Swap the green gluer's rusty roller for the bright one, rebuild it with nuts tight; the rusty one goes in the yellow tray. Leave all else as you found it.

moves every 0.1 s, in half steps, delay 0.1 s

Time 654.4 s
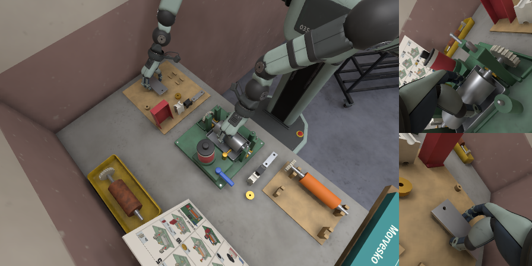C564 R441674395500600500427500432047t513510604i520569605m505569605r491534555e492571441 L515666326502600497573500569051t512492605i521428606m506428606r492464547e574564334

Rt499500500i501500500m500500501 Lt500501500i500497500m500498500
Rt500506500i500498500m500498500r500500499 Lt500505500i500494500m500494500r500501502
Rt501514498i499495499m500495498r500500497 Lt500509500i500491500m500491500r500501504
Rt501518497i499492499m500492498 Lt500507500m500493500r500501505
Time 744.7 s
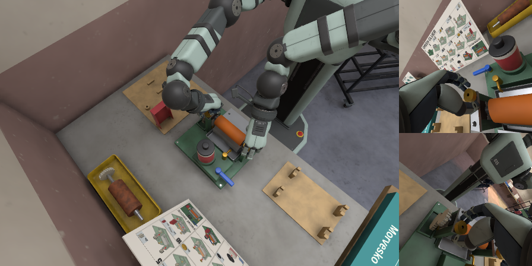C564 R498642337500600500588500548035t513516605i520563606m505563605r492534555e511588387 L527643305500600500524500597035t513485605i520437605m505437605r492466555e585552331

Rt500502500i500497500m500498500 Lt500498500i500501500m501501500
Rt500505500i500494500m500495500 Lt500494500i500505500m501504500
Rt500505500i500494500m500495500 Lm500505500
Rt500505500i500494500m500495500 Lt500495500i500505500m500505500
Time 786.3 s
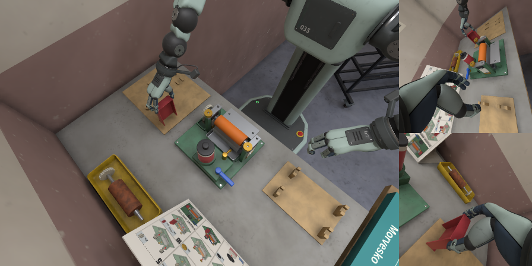C564 R462644349500600500428500430064t513502605i520579607m505577605r492534551e506555417 L570622294500600500600500497045t512490604i520432605m505432605r492466555e657547314

R618494520r500500498e530462512 L501498501
R617498513499500499500
R593500502
R568502492r500501499
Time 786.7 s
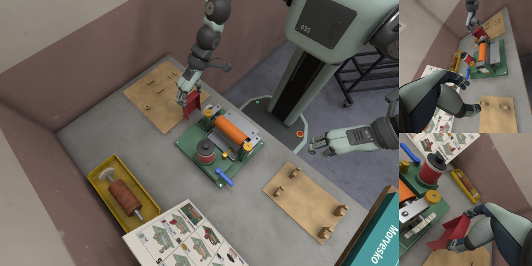C564 R487643352499600500428499431064t513502605i520579607m505577605r492534549e513546420 L570622294500600500600500497045t512490604i520432605m505432605r492466555e657547314

R541502489
R519500491
R510500495r499501499
R503498500
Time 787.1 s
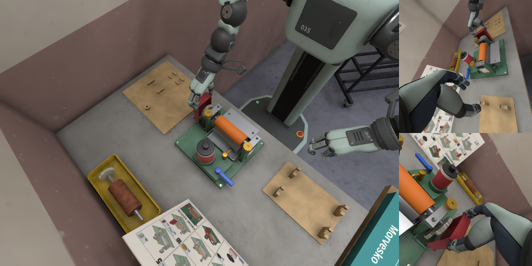C564 R495643350500600500428500431064t513502605i520579607m505577605r492535548e517544416 L570622293500600500600500497045t512490604i520432605m505432605r492466555e657547314

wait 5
R500500503
hold
hold
hold
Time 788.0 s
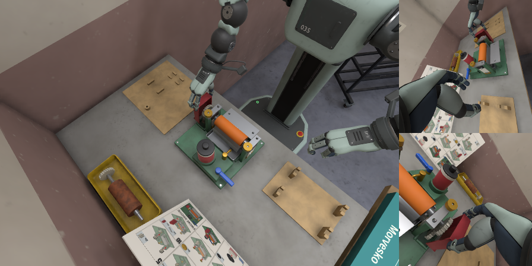C564 R495643350500600500428500431064t513502605i520579607m505577605r491535547e517544415 L570622293500600500600500497045t512490604i520432605m505432605r492466555e657547314

R501498501
R504498498
R507498495
R507498495
R507498495
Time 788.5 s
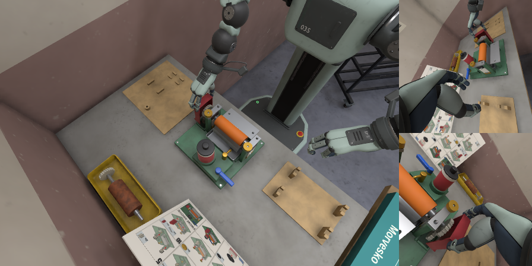C564 R495643349500600500428500431064t513502605i520579607m505577605r491535547e518544414 L570622293500600500600500497045t512490604i520432605m505432605r492466555e657547314

R507498495499502501500
R507500495
R507500495
R507498495
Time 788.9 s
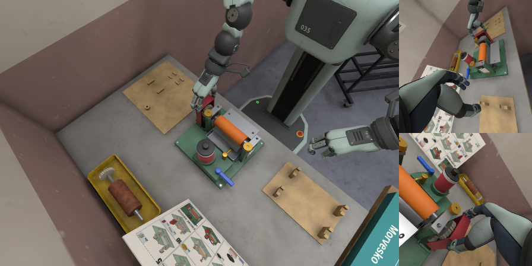C564 R497643347499600500427499431064t513502605i520579607m505577605r491535547e519544412 L570622293500600500600500497045t512490604i520432605m505432605r492466555e657547314

R508498497
R507500498
R503504500
R500508500
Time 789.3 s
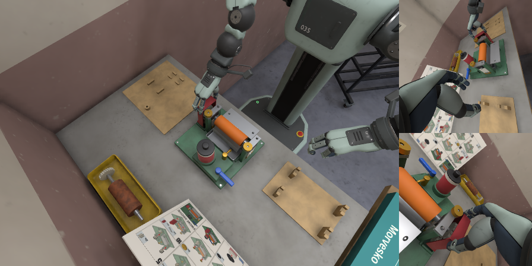C564 R498643346499600500427499431064t513502605i520579607m505577605r491535547e520544411 L570622293500600500600500497045t512490604i520432605m505432605r492466555e657547314

R500510503
R500510503
R502510504t498516500i500498500r500501499
R499512504
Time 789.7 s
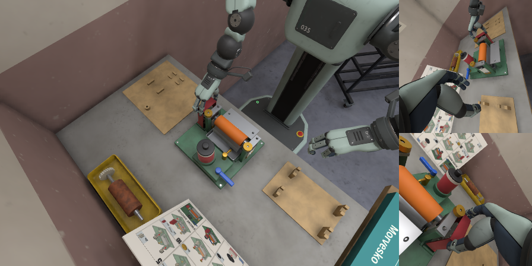C564 R498645346499600499427499431064t513501605i520579607m505577605r491536547e519545410 L570622293500600500600500497045t512490604i520432605m505432605r492466555e657547314

R499516504
R497510503
hold
R500498503
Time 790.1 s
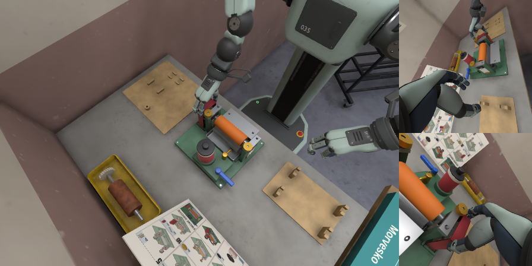C564 R498647346499600500427499431064t512501605i520578607m505577605r491536546e519546409 L570622293500600500600500497045t512490604i520432605m505432605r492466555e657547314

hold
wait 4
Rt500511500i500499500m500492499
R499500504t500502500i500499500m500498500
Rt500499500i500501500m500501500
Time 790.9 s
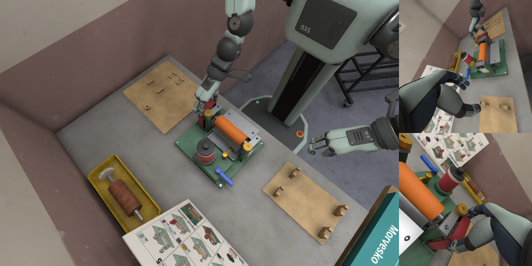C564 R498647346499600500427499431064t512501605i520579607m505577605r491536546e519546409 L570622293500600500600500497045t512490604i520432605m505432605r492466555e657547314

hold
Rt500500501i500502500m500501500
Rt500499500m500501500
Rt500497500i500503499m500504500
Rt500493499i500505499m500509500r500499503
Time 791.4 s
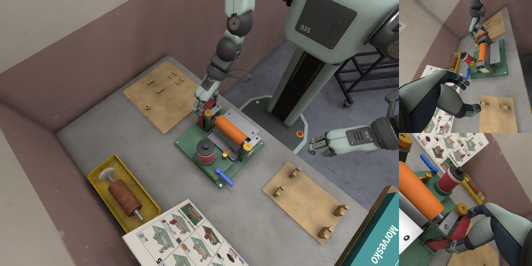C564 R498647346499600500427499431069t512499605i520581607m505579605r491536546e519546409 L570622293500600500600500497045t512490604i520432605m505432605r492466555e657547314

Rt500493499i500506498r500498505
Ri500505499r500498506
Ri500504499r500499505
Rr500499504
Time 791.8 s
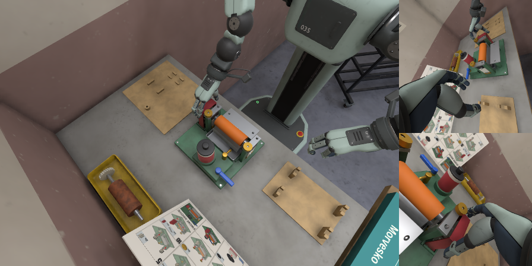C564 R498647346499600500427499431081t512492604i520587605m505588605r491534552e519546409 L570622293500600500600500497045t512490604i520432605m505432605r492466555e657547314

Ri501500500
Ri500499500
R500496503
R500490503
R501480501
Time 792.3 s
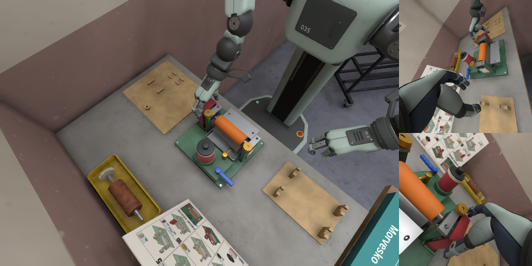C564 R498647346499600500427499431081t512491604i520588605m505588605r491533555e519546409 L570622293500600500600500497045t512490604i520432605m505432605r492466555e657547314

R501466501
R500452508499498501500
R499442524500494500500
R499436543501490499500
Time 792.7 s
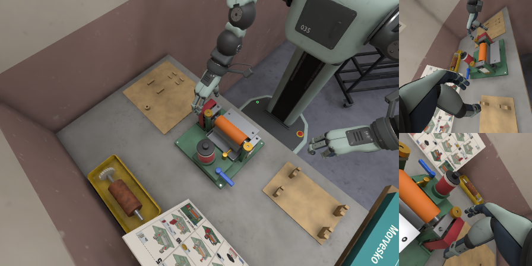C564 R498640346499600500428499431081t512491604i520588604m505588605r491533555e521543413 L570622293500600500600500497045t512490604i520432605m505432605r492466555e657547314

R495434570501486499500
R496438586500484500500
R498448591499486499500
R499462581500488497500
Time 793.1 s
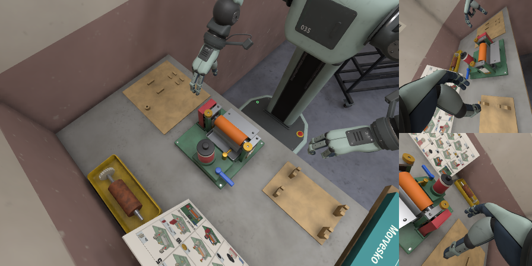C564 R497627359499600500435499424081t512491604i520588604m505588605r491533555e522535433 L570622293500600500600500497045t512490604i520432605m505432605r492466555e657547314

R498476558501490499500e496508578
R499486537503494500500e489514550
R501494517
hold
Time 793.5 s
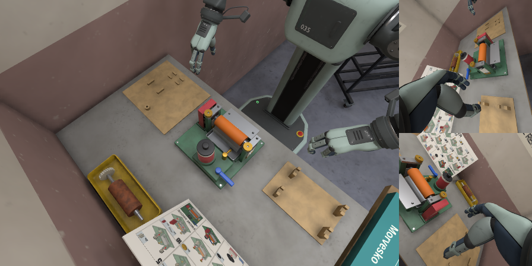C564 R497621372500600500441500419081t512491604i520588604m505588605r491533555e521536452 L570622294500600500600500497045t512490604i520432605m505432605r492466555e657547314

R501498501
hold
hold
hold
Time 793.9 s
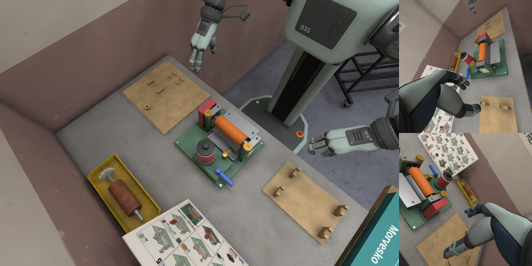C564 R497621373500600500441500419081t512491604i520588604m505588605r491533555e521537453 L570622293500600500600500497045t512490604i520432605m505432605r492466555e657547314

hold
hold
hold
hold
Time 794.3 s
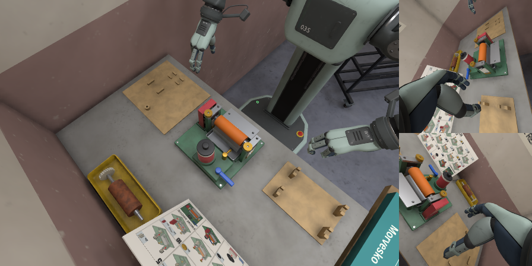C564 R497621373500600500441500419081t512491604i520588604m505588605r491533555e521537453 L570622293500600500600500497045t512490604i520432605m505432605r492466555e657547314

hold
hold
hold
hold
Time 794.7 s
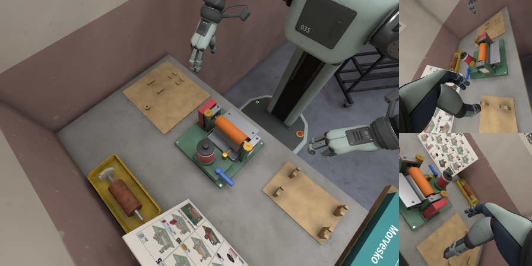C564 R497621373500600500441500420081t512491604i520588604m505588605r491533555e521537453 L570622293500600500600500497045t512490604i520432605m505432605r492466555e657547314

done
